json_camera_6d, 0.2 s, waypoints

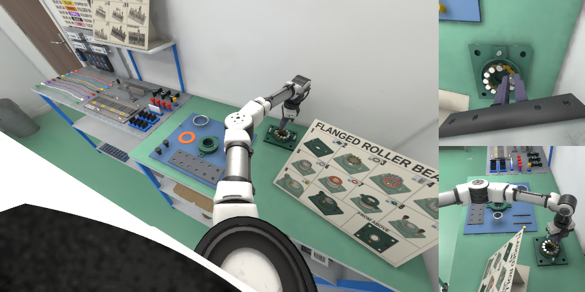R 334 -110 779, 0 64 77, 20 -75 63, 11. Base. Head 26 50. Camera 1439, 0 -64 -77
{"arm": {"position": [0.334, -0.110, 0.779], "rotation": [-0.979, -0.154, 0.134, 0.204, -0.753, 0.626], "gripper": 0.011}, "base": [0.000, 0.000, 0.000], "head": [0.451, 0.871]}

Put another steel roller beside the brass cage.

{"arm": {"position": [0.335, -0.107, 0.784], "rotation": [-0.979, -0.154, 0.134, 0.204, -0.753, 0.625], "gripper": 0.008}, "base": [0.000, 0.000, 0.000], "head": [0.449, 0.871]}
